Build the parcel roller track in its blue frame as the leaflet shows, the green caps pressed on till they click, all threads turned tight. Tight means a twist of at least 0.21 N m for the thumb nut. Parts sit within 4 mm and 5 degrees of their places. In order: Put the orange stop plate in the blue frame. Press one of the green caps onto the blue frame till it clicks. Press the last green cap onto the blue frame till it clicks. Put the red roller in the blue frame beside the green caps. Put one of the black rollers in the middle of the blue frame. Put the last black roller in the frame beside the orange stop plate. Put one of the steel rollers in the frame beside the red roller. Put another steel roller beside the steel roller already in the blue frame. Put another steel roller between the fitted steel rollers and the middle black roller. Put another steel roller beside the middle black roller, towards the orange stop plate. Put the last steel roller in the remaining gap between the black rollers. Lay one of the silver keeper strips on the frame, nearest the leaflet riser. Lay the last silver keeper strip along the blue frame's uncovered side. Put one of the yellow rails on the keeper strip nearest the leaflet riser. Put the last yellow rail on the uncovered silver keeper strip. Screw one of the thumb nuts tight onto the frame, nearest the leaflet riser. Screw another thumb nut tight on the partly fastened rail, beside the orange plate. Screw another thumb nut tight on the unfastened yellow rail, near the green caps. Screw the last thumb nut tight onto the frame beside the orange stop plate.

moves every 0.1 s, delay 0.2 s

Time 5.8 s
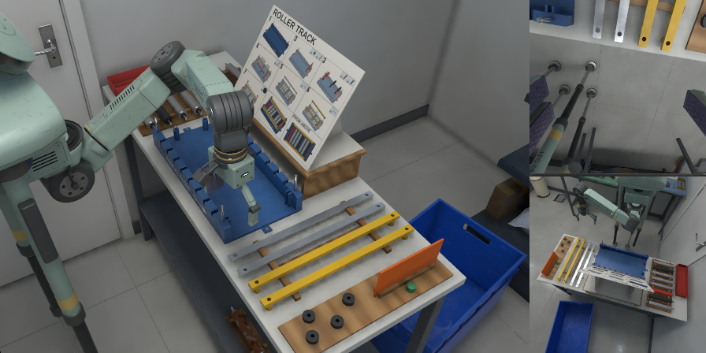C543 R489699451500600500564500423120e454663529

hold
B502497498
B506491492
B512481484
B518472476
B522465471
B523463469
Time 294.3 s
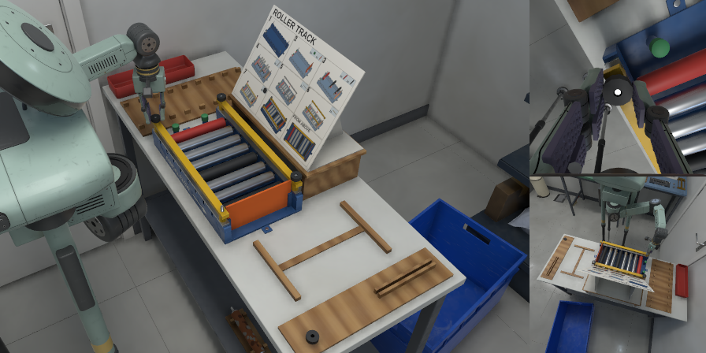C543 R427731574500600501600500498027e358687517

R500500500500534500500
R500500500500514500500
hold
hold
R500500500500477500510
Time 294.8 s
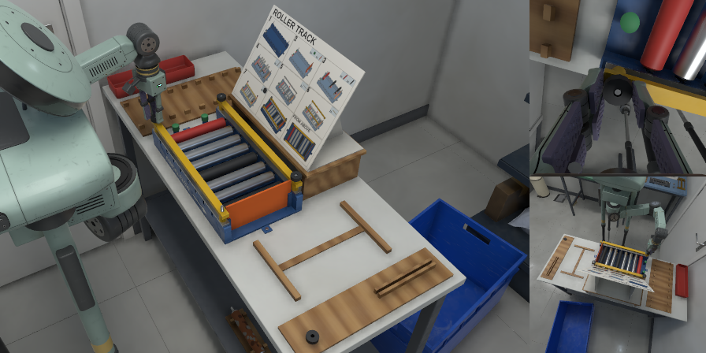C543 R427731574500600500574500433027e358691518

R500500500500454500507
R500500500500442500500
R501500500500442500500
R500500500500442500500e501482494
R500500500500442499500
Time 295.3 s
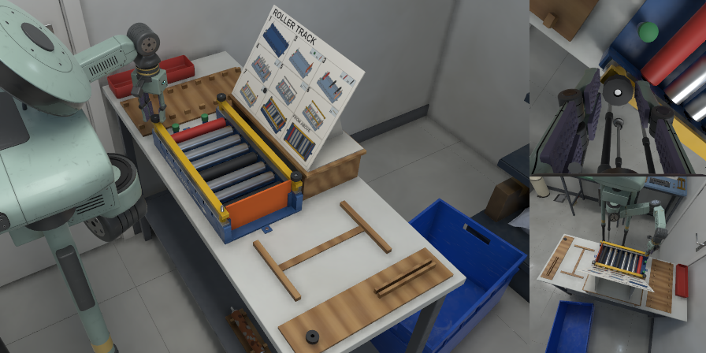C543 R427731574500600500597500478034e358688517

R500500500500442499500
R500500500500441500500
R500500500500441500500
R500500500501442500500e500495497
R500499500501442499500
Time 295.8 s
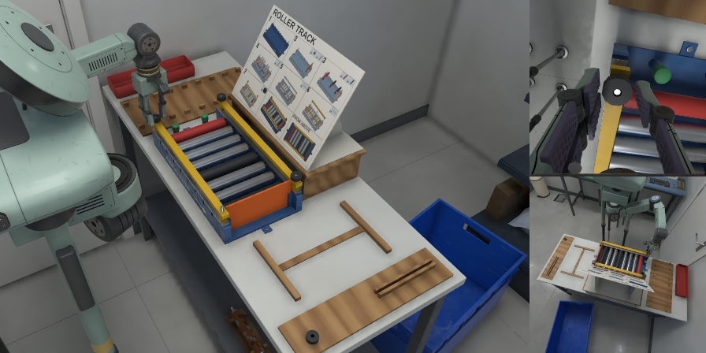C543 R427731574500600500568500573034e359679515

R500500500500442499500e499504501
R500500500500442500500e500501501
R500501500500441500500e501498500
R500500500500441500500e500500500
R500500500500442500500e499501500
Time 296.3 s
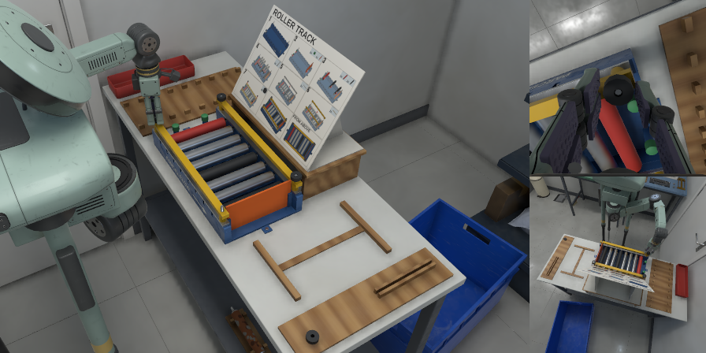C543 R427731574500600500473500596034e359678514

R500500500500442500500e499504501
R500500500500443500500
R500500500501442500500e500499499
R500499500501441500500e499501500
R500500500500442499500e498505501
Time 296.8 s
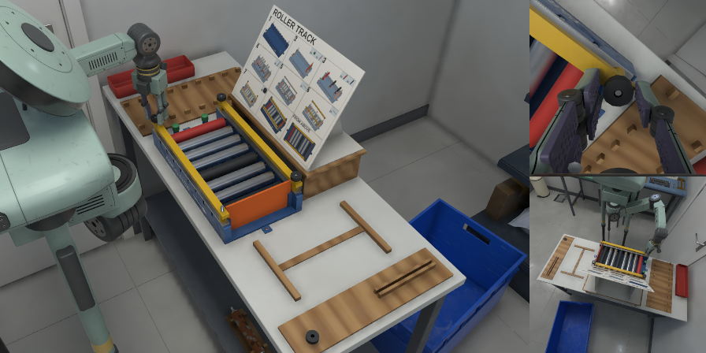C543 R427731574500600500403500525034e360677514

R500500500500442499500e500502501
R500500500500442500500e501499500
R500500500500442500500e500501501
R500500500500442500500
R500500500500442500500e500498499
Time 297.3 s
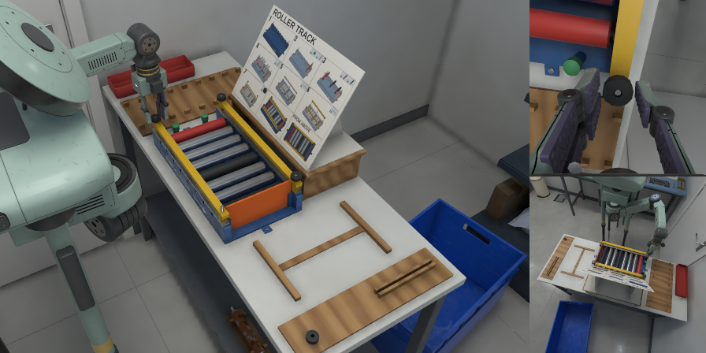C543 R427731574500600501430500429034e359678514

R500500500500442500500e500501500
R500500500500450499481e499505501
R500500500500488500500
R500500500500531500500
R501500500500554500500e497520507
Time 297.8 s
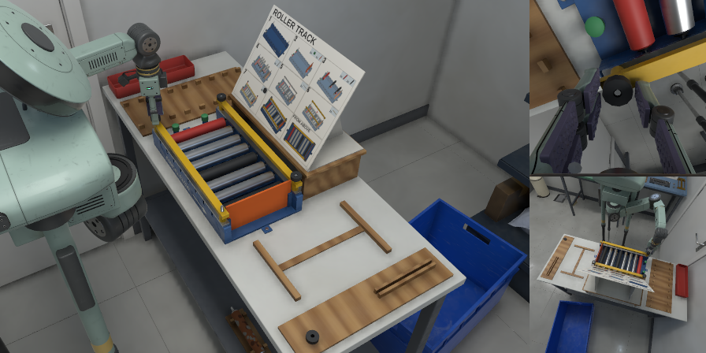C543 R427731574500600500522500403034e359678514

R501500500500558500500
R501500500500559500500
R500500500500559500500
R500500500500560500500e500501500
R500500500500559500500
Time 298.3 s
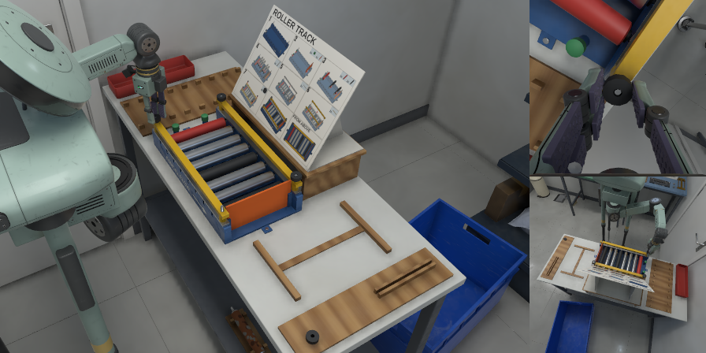C543 R426731574500600501447500415027e358686516

R501500500500558501500e501502502
R501500500500558501500e501497500
R500500500500558501500
R500500500500557501500e501497500
R500500500500559501500e501497500
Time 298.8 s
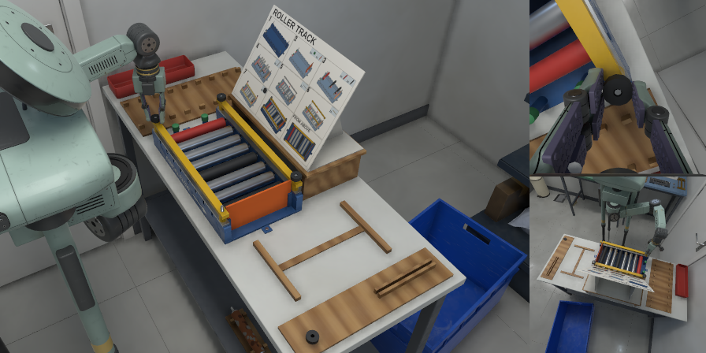C543 R427731574500600501400500505027e358687517

R500500500500559501500
R500500500500558501500e501500501
R500500500500558501500e501497500
R500500500500559501500
R500500500500559501500e500500500
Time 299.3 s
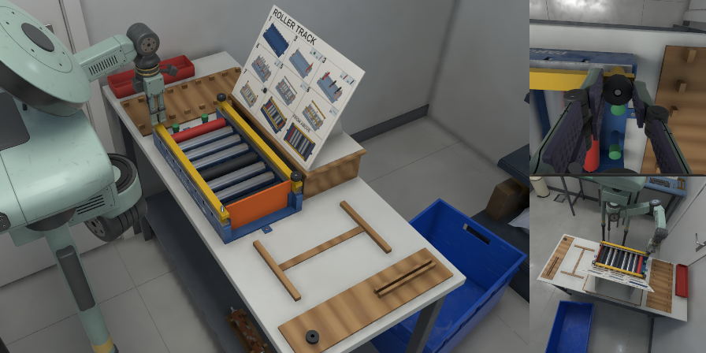C543 R427731574500600500453500588027e358687517

R500500500500559500500e500495498
R500500500500558500500
R500500500500559500500e500497499
R500500500500559500500e500497499
R500500500500558500500
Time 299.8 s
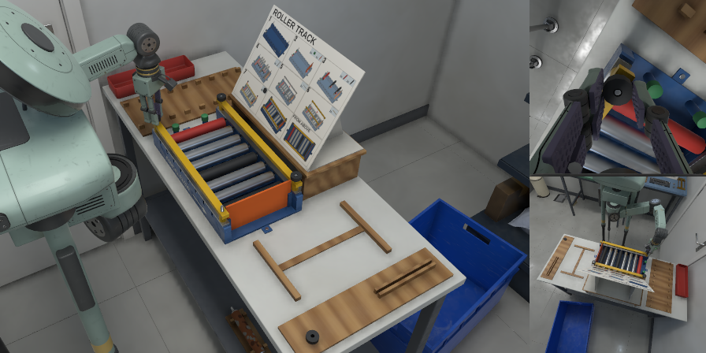C543 R427731574500600500543500590027e358687517

R500500500500558500500e500500500
R500500500501553500500e500495498
R500500500501547500500
R500500499500537500500
R500500500500526501500
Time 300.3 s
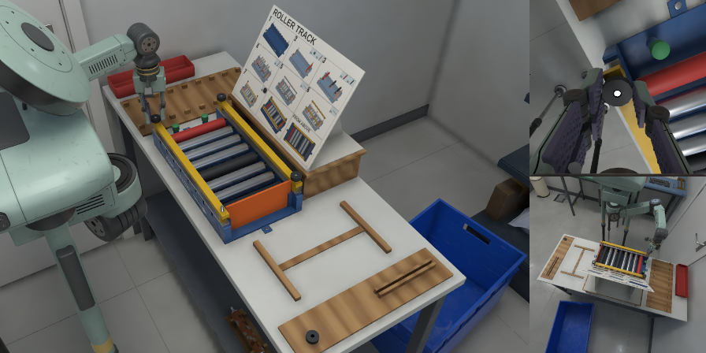C543 R427731574500600500600500503028e358686517

R500501501500514501500
R500500501
hold
hold
R500500501500510500500
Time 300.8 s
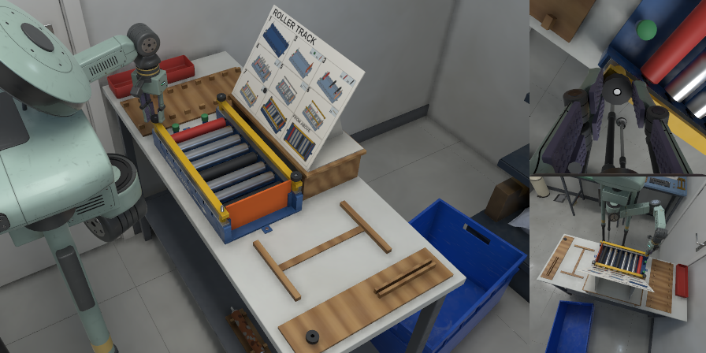C543 R427731574500600500593500464027e358689518

R500500501500519500500
R500500501501523500500
R501501501501521500500
R501501501500514500500
hold
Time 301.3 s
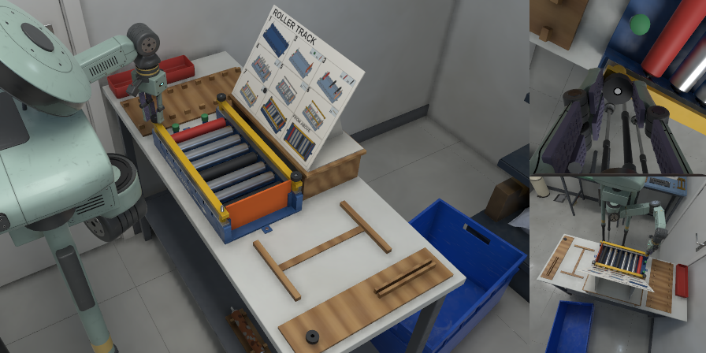C543 R426731574500600500584500446028e358690518

hold
hold
R500501500500500500510
R500501500500500500507
hold
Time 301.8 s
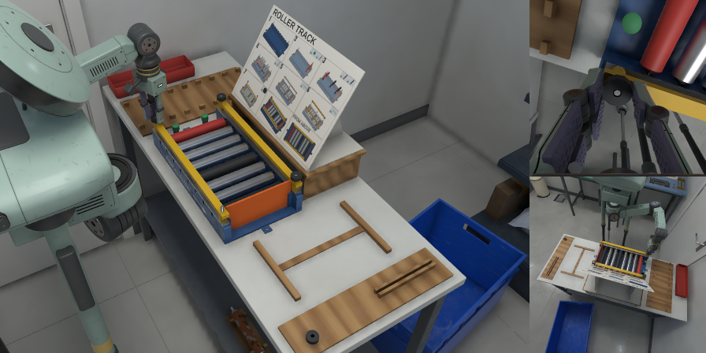C543 R427731574500600500577500436027e359691519

hold
R500499500500487500500
R500499500500465500500
R500500500501449500500
R500500500501443499500
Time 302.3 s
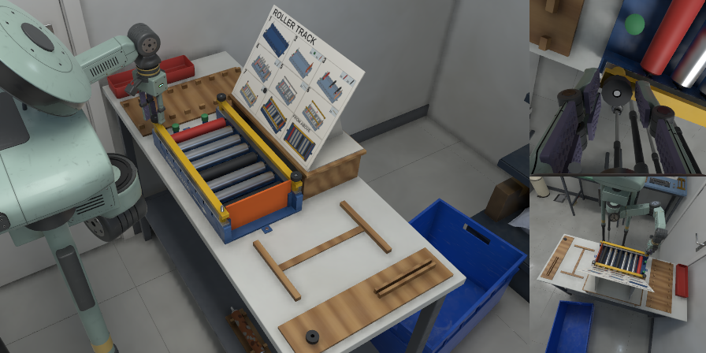C543 R427732574500600500584500446035e359691518

R500500500500442499500
R500500500500441499500e501481493
R500500500500442500500
R499499500500443500500
R500499500500442499500
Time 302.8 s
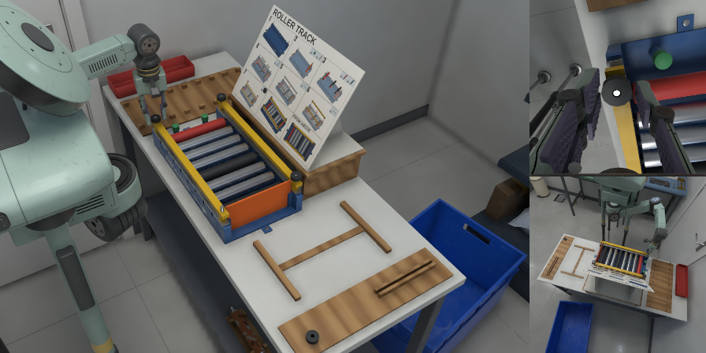C543 R427732574500600500594500535035e359683516

R500500500500441499500e500494497
R500500499500441500500e500498499
R500500500500442500500e500500500
R500500500500455500500e499504501
R500500500500476500500
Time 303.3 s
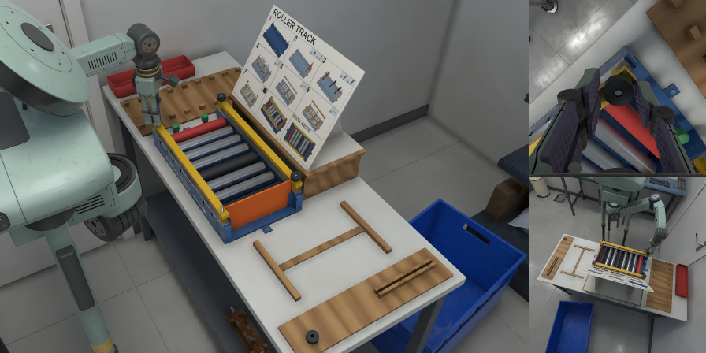C543 R427732574500600500508500600035e359678514

R500500500500493500500
hold
R500500500500500500481
hold
hold
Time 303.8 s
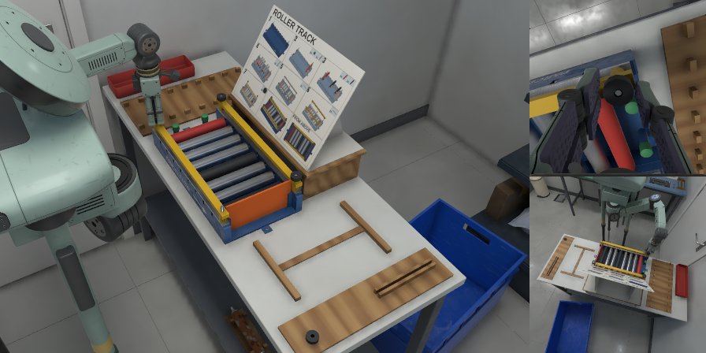C543 R427731574500600500476500597035e359678514

hold
hold
hold
R500500500500507500500
R500500500500517500500
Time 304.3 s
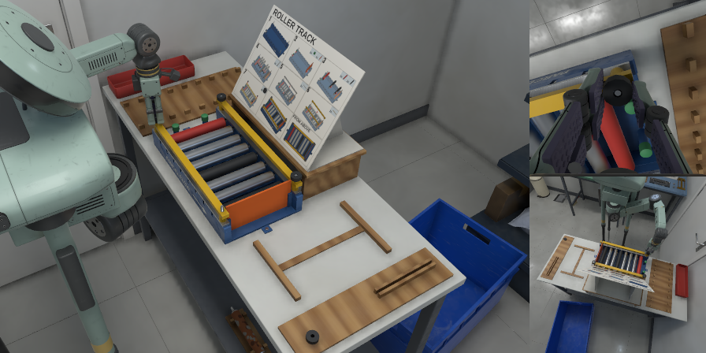C543 R427732574500600500476500597027e359678514

R500500500500529500500
R501500500500537500500
R501500499500537500500
R501500499500531500500
R500500499500521500500
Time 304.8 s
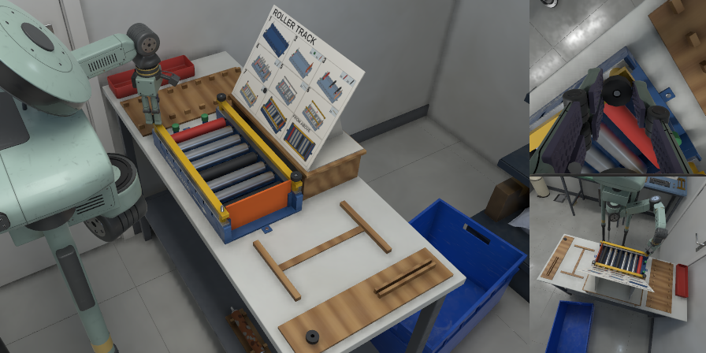C543 R427732574500600501517500599028e359681515

hold
hold
hold
R499500500500510501500
R499500500500519501500
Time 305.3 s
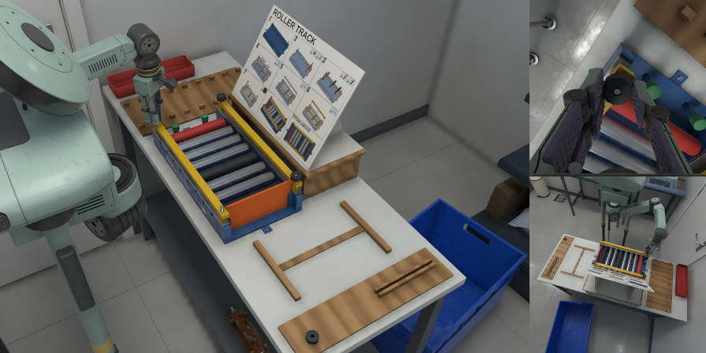C543 R427732574500600501540499592027e358684516

R499500500500523500500
R499500500500521500500
R500500500500514500500
R500500500
hold
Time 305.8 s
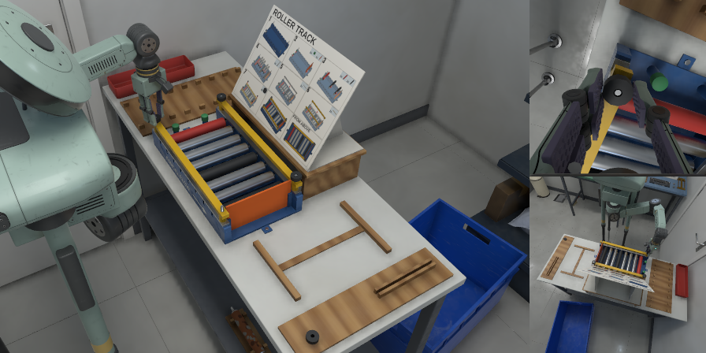C543 R427731574500600501565499576028e358686517

hold
R500500499500509500500
R500500499500517500500
R500500499500514500500
hold
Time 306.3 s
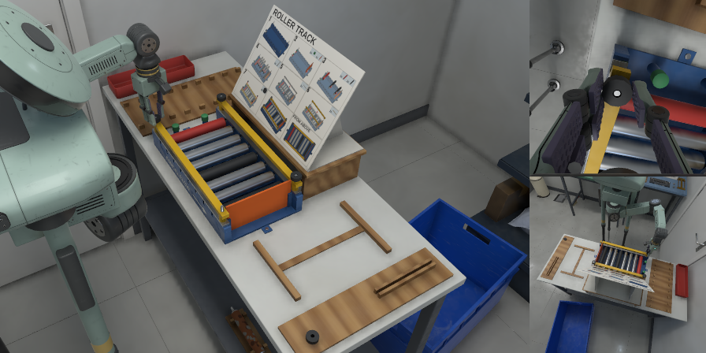C543 R427731574500600501572499569028e358687517

hold
R500500499499501500510
R500500499499501500507
hold
hold
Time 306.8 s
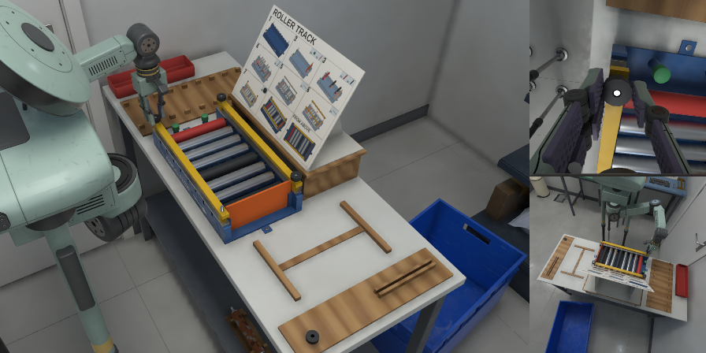C543 R427731574500600501578499563029e358688517

hold
hold
R504492494500498500500
R510484485500495500500
R518485471500492500500
R525493460499489500500
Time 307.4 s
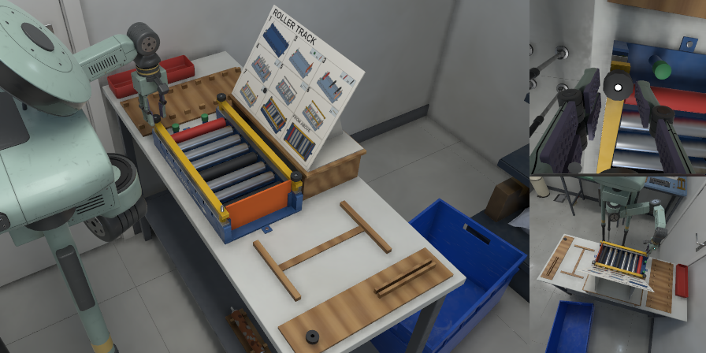C543 R428729572500600500577499564035e358688517

R530498453499486500500
R531500451500485500500
R531500451500485500500
R531500451499485500500
R532500450499485500500e514488508
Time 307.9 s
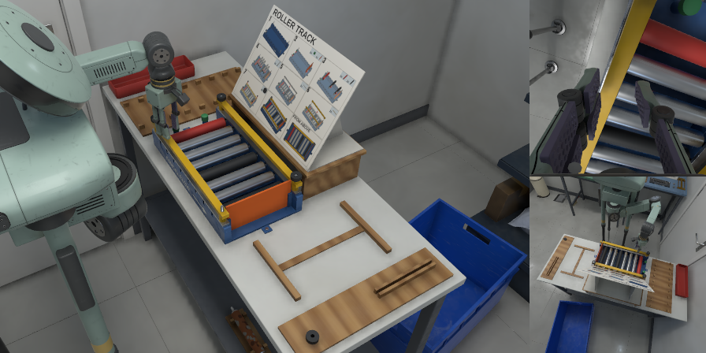C543 R441727551500600501561499579035e359681515

R533500450499485499500e517493513
R532500451499486499500e520498518
R532500450499485499500e526496520
R532500451499485499500e532497523
R533500449499485499500e540501529
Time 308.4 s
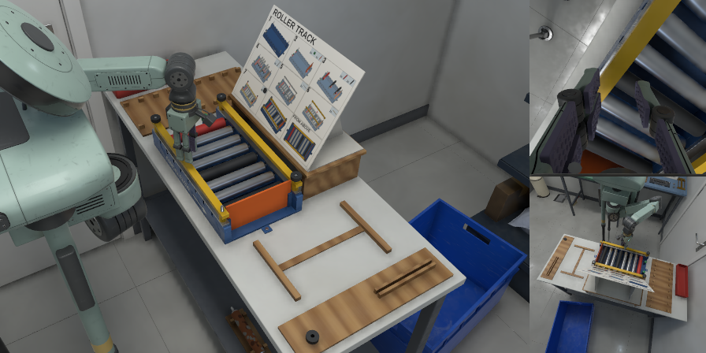C543 R458726525499600501539500592035e367675520

R532500450499486500500e546501530
R532501450499486500500e554501529
R533500450499485499500e561503527
R533500450499485499500e568504524
R532500450499485499500e571499516
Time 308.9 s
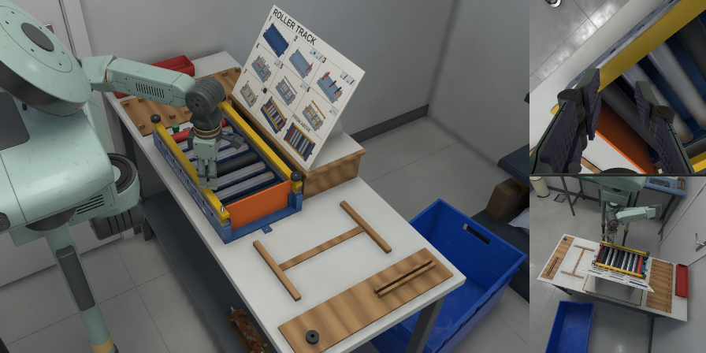C543 R474727500499600501513499599035e388673533

R532500450499485499500e575500510
R532500450499485499500e580505504
R533500449499485500500e580504497
R532500451499486500500e577504489
R532499450500486499500e576507484
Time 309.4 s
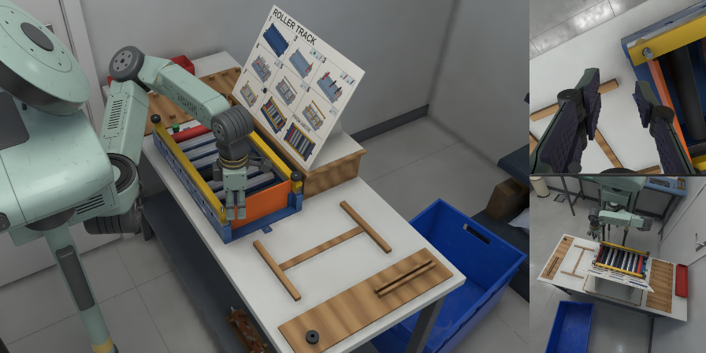C543 R489726477500600500489500599035e426673541

R532500450499485499500e569502476
R532500451499485499500e563502471
R532500451500485499500e558499466
R532500450500486499500e556505463
R533500450500485499500e550502459
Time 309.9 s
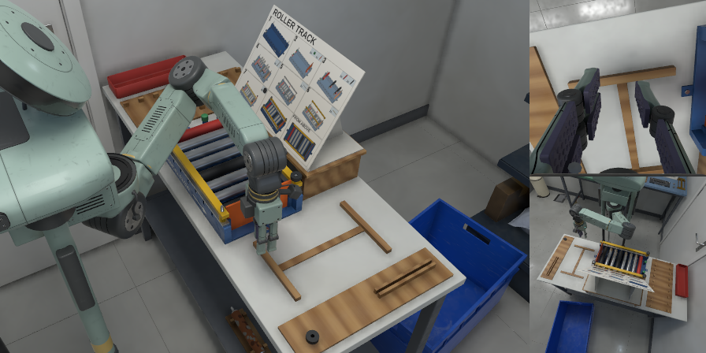C543 R507726449499600500461500592035e463674531

R532502451499485499500e542499458
R532505451499486499500e542508457
R531511452499486499500e539512456
R530521456499487499500e532512460
R526529462499488499500e524510465
